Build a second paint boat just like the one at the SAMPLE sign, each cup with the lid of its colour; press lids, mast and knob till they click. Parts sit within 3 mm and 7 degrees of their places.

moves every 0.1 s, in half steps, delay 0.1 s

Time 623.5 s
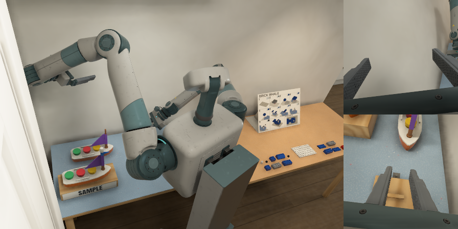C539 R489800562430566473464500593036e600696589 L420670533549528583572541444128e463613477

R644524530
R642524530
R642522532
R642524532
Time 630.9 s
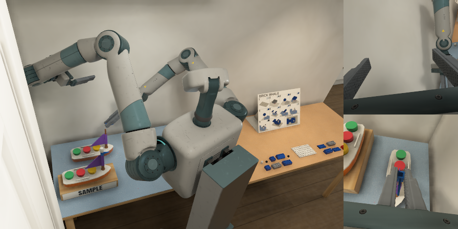C539 R436773547431567472463500593014e547672580 L419670533549527583572541444128e463614476

hold
hold
hold
hold
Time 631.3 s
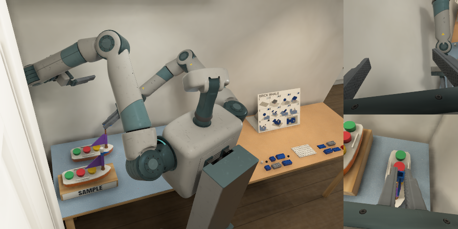C539 R434775546431567472463501593014e545674579 L420670533549527583572541444128e463614476

R502500498
hold
R504500500
R504500500
hold
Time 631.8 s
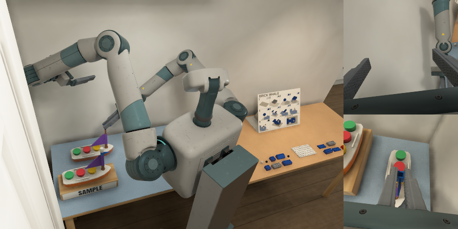C539 R434775547431567472463501593014e545675579 L419670533549527583572541444128e463614476

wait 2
R502498498
R502502498
R502506498502500500500
R502512498
R502514498
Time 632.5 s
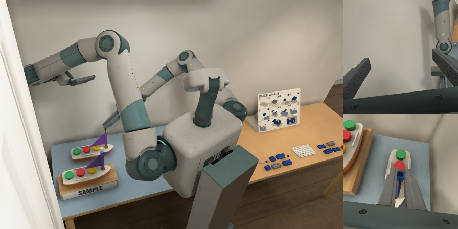C539 R435776547431567472463500593014e545675579 L419670533549527583572541444128e463614476

R500514498
R500514498
R500514498
R502514498
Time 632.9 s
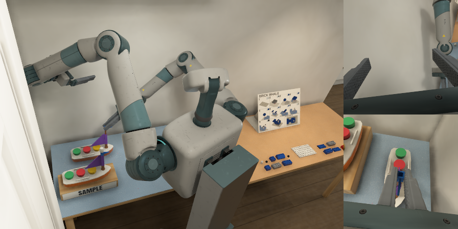C539 R435778547431567472462500593014e545678579 L419670533549528583572541444128e463614476

R502514498
R502514498
R502514498
R502514498
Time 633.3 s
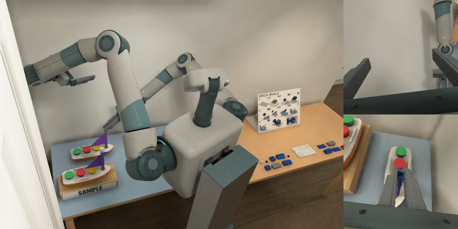C539 R435781547431567472463500593014e545680579 L419670533549528583572541444128e463614476

R502514498
R502514498
R502514498
R502514498
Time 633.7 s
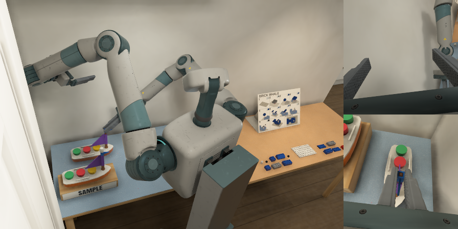C539 R435784547431567472463500593014e545682579 L419670533549528583572541444128e463614476

R502514498
R502514498
R502514498
R502512498
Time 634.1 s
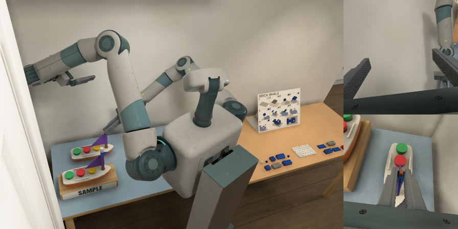C539 R435786547431567472463500593014e545685579 L419670533549527583572541444128e463614476

hold
hold
hold
hold
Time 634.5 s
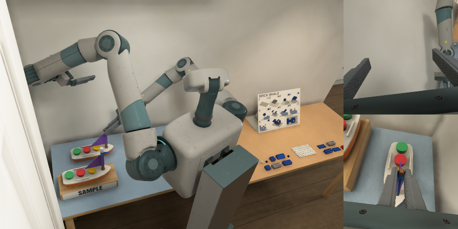C539 R435787547431567472463500593014e545686579 L420670533549527583572541444128e463614476

R502502498502498500516
hold
hold
R500496498500500500500
R506488500
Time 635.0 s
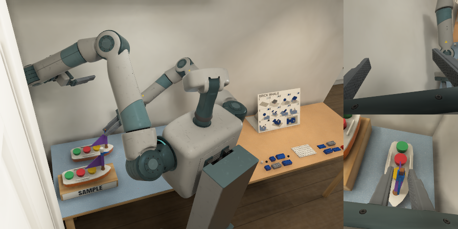C539 R435788547431567472462499592030e545686579 L419670533549528583572541444128e463614476

R518468503
R539456515500506500500
R564456531500516500500
R589474546500530500500e576464530
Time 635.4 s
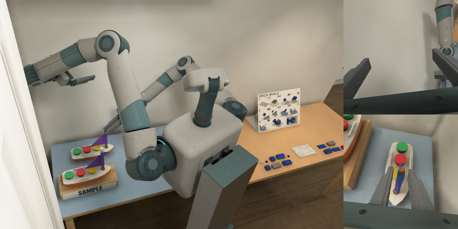C539 R438783548431567473463499593030e548680581 L419670533549527583572541444128e463614476

R610500556500540500500e590486533
R622520565500548500514e598510533
R630532567500550500500e606526532
R629534569498552502500e614546528
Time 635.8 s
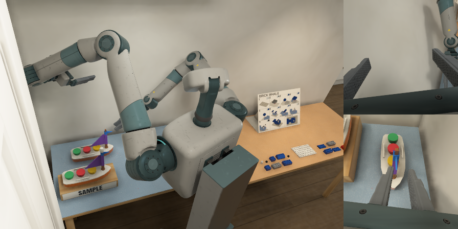C539 R452783556427567486480499598042e559678585 L420670533549527583572541444128e463614476

R631536570500552502500e635566526
R632536568500552502500e653586519
R633536570500554500500e662600508
R635536570500554500500e655592497
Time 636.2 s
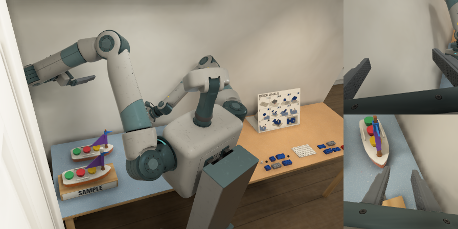C539 R471788567425566506508500600044e579686589 L420670533549528583572541444128e463614476

R637536570500554500500e637578488
R637534570502552500500
R635534570502552500500
R634534568502552502500
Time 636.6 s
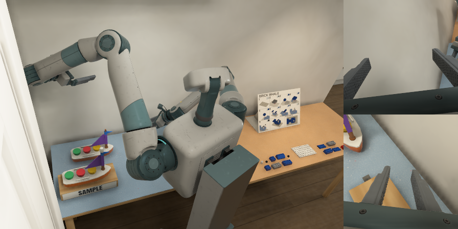C539 R495795579431566529539500592044e607701587 L420670533549528583572541443128e463614476

R635536568502554502500
R638536566502554502500
R638534566502554500500e570522477
R640534566502552500500e564518477
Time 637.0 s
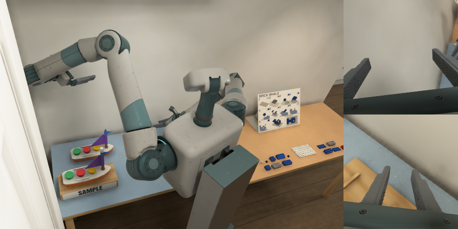C539 R516801590442565548564500577044e621707583 L420670533549528583572541444128e463614476

R638532566502552500500e556514478
R640534566502552500500e556512478
R640534564502554500500e548512479
R642534564502554500500e541510481
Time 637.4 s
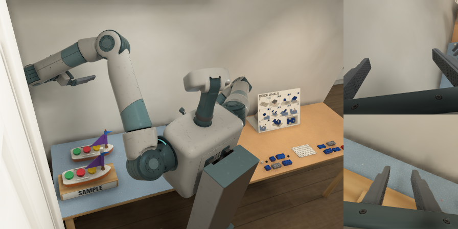C539 R538806601457565563583500556044e630709580 L420670533549528583572541444128e463614476

R642534562502554500500e537508483
R640534562502552500500e531506484
R636532558502550500500
R623534551500546500500
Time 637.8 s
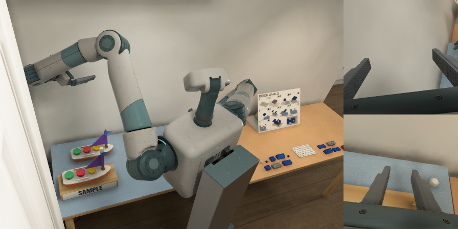C539 R557812610474565572594501534044e635709577 L420670533549528583572541444128e463614476

R595536539500536500500
R564532527500524500500
R533522512
R514510503502506498500
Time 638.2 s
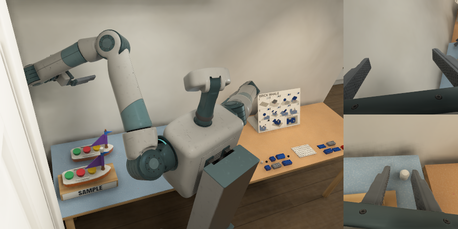C539 R574818618489565575599501513044e638711575 L420670533549528583572541444128e463614476

hold
hold
hold
hold
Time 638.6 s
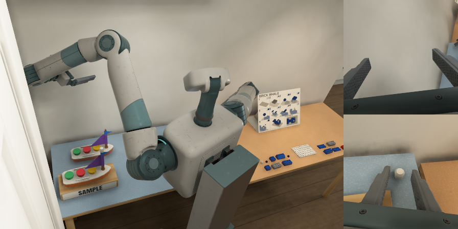C539 R576819618492564576599500511044e638712575 L420670533549528583572541444128e463614476

hold
hold
R498496496
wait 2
R498496498
hold
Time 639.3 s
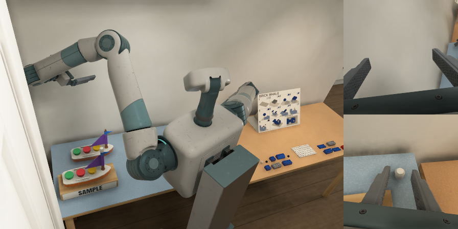C539 R575819618492564576599500511044e637712575 L420670533549528583572541444128e463614476

hold
R497514510
R496530522
R496540530
R496540530498500500500
R496526522
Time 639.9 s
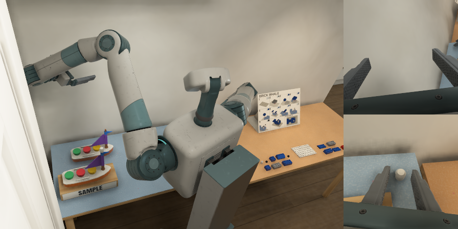C539 R575823621492564576599500511044e635714576 L420670533549528583572541444128e463614476

hold
hold
hold
hold
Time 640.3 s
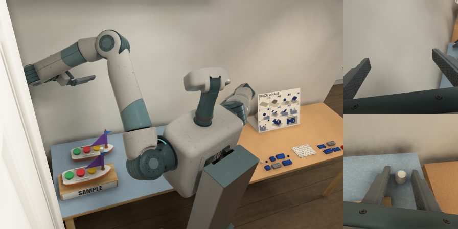C539 R575826624492565576599500511044e633716576 L420670533549528583572541444128e463614476

R500498498502500500468
hold
hold
R500498498500500500500
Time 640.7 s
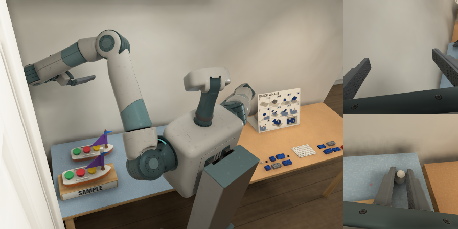C539 R575826624492564576599500511022e633716576 L420670533549528583572541444128e463614477

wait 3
R491472491500498500500
R475446484500494500500e506472506
R442426468500488500500e499470510
R411424452500482500500e485474515
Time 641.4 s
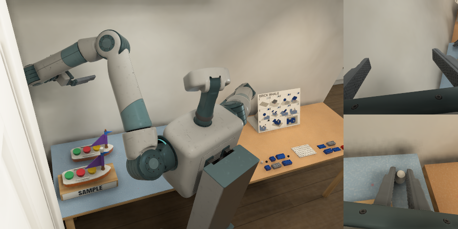C539 R574824623491565576599500512022e634714576 L420670534549528583572541444128e463614477

R384432438500476500500e469488518
R371440431500472500500e450498521
R365446428500470500500e442502522
R365448428502470500500e432504523
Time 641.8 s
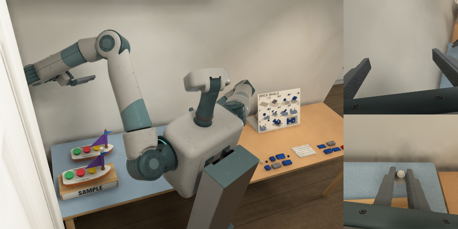C539 R555812614481565574597500524022e629711580 L420670533549528583572541444128e463614476

R363450426502470500500e426506523
R363450426502470502500e422504522
R363450424500470500500e416502522
R363450424500470500500e410498522
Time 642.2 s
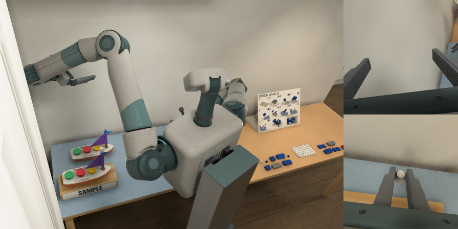C539 R534804603470564570592500540022e617712583 L420670533549528583572541444128e463614476

R363450424500470500500e406498519
R365450424500470500500e403494517
R365450424500470500500e399490515
R365448424500470500500
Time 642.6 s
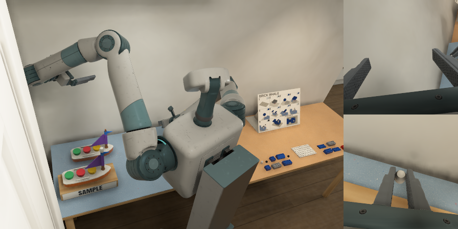C539 R516798593460565565585500552022e606712585 L420670533549528583572541444128e463614476

R365450424500470500500
R363450422500470502500
R365450422500470502500
R365450422500470500500e390474498
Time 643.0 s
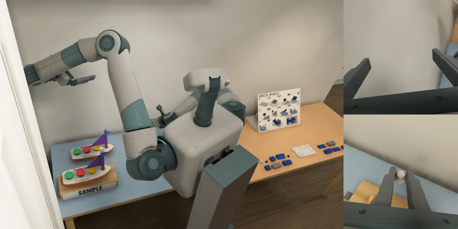C539 R492790580449565557574500567022e586709587 L420670533549528583572541444128e463614476

R365448422500470500500e386468494
R365450422500470500500e386464490
R365450422500470500500
R367450422500470500500
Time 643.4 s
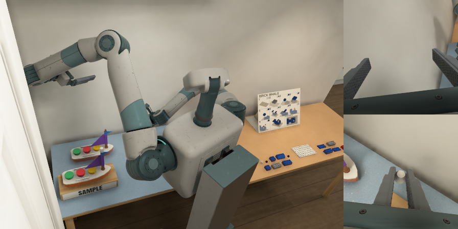C539 R471782568441565548563500578022e569704586 L420670533549528583572541444128e463614476

R367450420500470500500
R369450422500470502500
R373456423500470502500
R383466431500472502500
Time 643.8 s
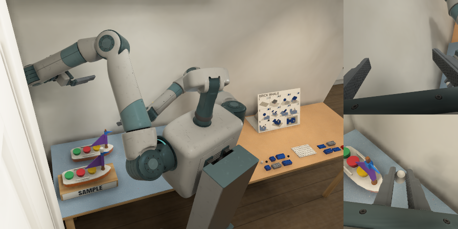C539 R450775557434564538550500587022e553699582 L419670533549528583572541444128e463614476

R412492446500478500500
R442514464500486500500
R471520480
hold
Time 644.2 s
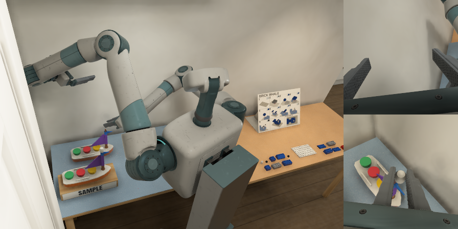C539 R436774548430565531540500592022e544699578 L419670533549527583572541444128e463614476

hold
hold
hold
hold
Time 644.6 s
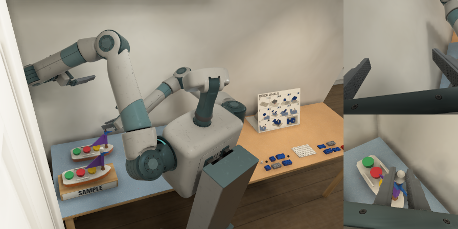C539 R435775548430564530539500592022e543700578 L420670533549528583572541444128e463614476

hold
hold
R504500500
hold
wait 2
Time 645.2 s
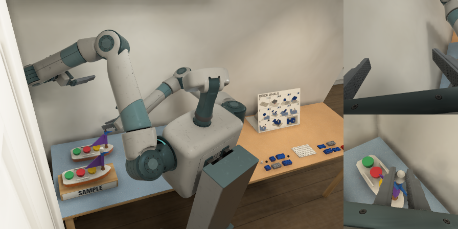C539 R435775548430564530539500592022e544700578 L419670533549527583572541444128e463614476

hold
R502500498
R502504498
R502510498
R500512498
R500514498
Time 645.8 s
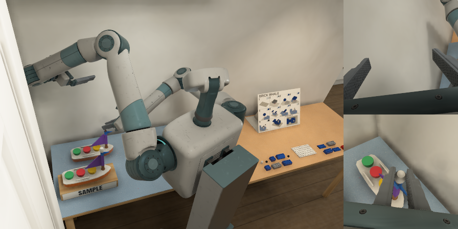C539 R435776548430564530539500592022e544701577 L419670533549527583572541444128e463614476

R500514498
R500514498
R500514498
R502516498
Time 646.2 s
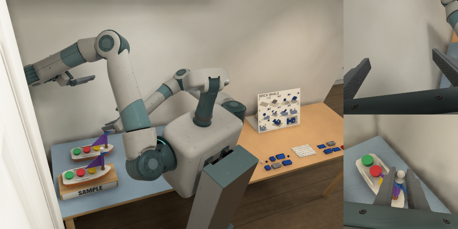C539 R435778548429564530539500592022e544703577 L419670533549527583572541444128e463614476

R500518500
R502514500500500498500
R504516498
R504522498
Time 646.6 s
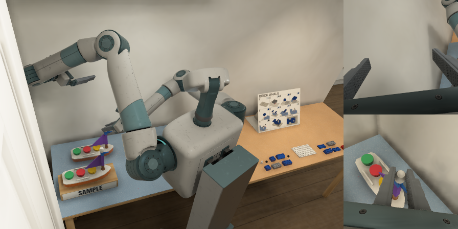C539 R435780548429564530539500592022e543704577 L420670533549527583572541444128e463614476

R504526498
R504530498
R504534498
R500500500500500498500
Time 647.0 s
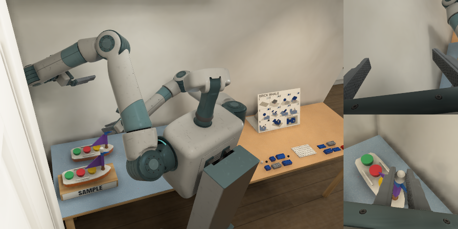C539 R435780548429563531539499592022e544705576 L420670533549527583572541444128e463614477

R500500500498500496500
R500498500
hold
hold
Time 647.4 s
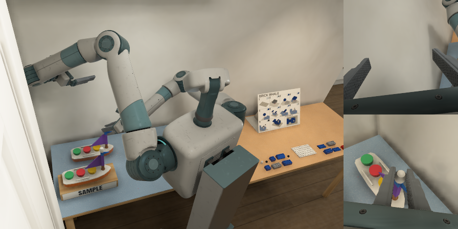C539 R434781548429564530539500592022e543704577 L419670533549528583572541444128e463614477

hold
R502498498498500498516
hold
hold
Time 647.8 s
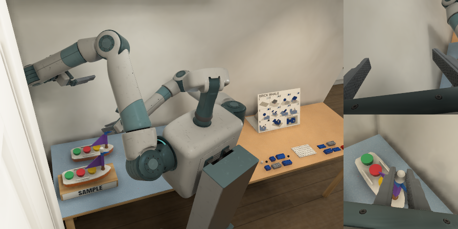C539 R434781548430564530539500592037e543704577 L419670533549527583572541444128e463614476

hold
R504496498
R512482495
R525462490
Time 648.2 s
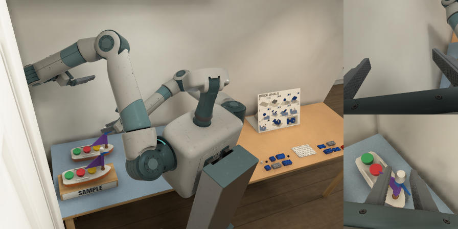C539 R435780548430565530539500592038e543704577 L419670533549527583572541444128e463614476

R543440481
R560422472
R575414467
R583412464
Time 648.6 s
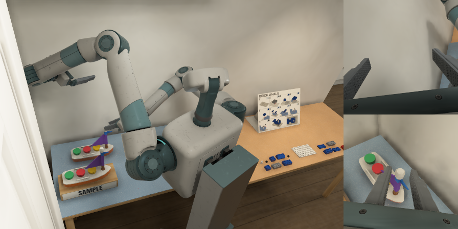C539 R441772545430565530539500592038e546699579 L419670533549527583572541444128e463614476

R583416464
R577426467
R560440474
R543456481
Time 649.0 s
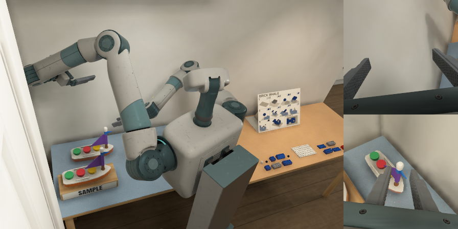C539 R454758540430565530539500592038e553690583 L420670533549527583572541444128e463614476

R527474488
hold
R506494496
hold
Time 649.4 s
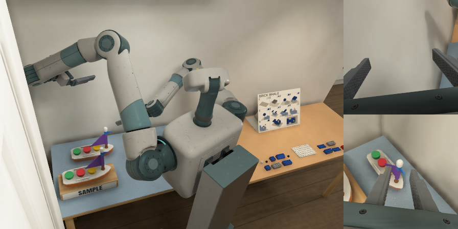C539 R458755538430565530539500592038e554688583 L419670533549527583572541444128e463614476

hold
hold
hold
hold
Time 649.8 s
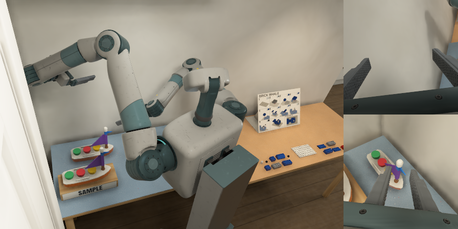C539 R458755538430565530539500592038e554688583 L419670533549527583572541444128e463614476

hold
hold
hold
hold
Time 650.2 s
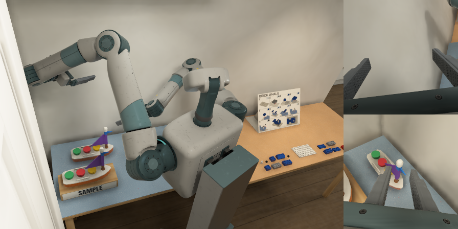C539 R458755538430565530539500592038e554688583 L419670533549528583572541444128e463614476

done
